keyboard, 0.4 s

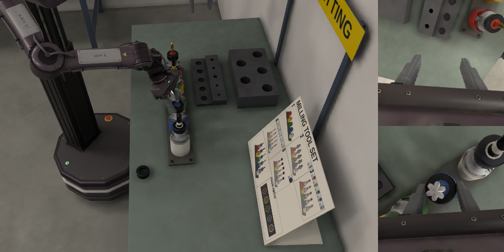R -55 1016 933, 42 89 -20, -44 0 -90, 49. L 42 858 1330, 0 100 0, -94 0 -33, 65. Base. Camera 1174, -1 78 63, 100 1 0

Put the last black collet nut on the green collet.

R> z16
